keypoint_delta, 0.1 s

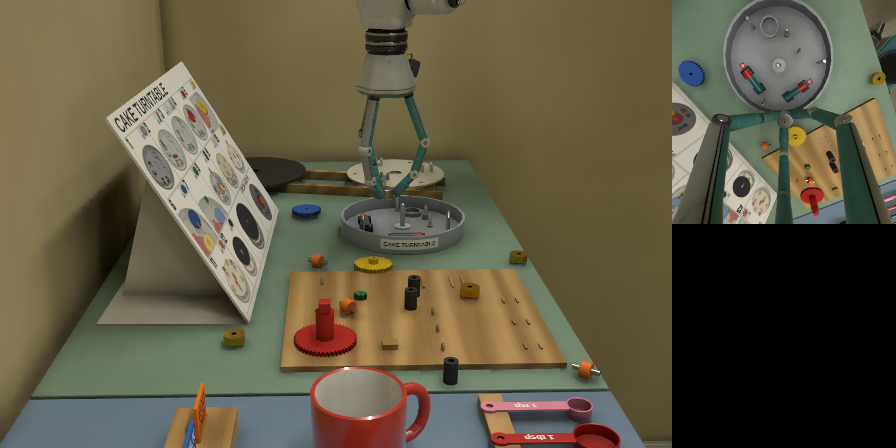R 69 361 1120, 0 100 -1, 47 -1 -88, 19, tips 0 -15 199, 15 8 199, -14 8 199. Base. Camera 459, 0 35 94, 100 1 0

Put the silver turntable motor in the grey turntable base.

R525500566506501486496501513t500510497i487492495m514492494 B500500500
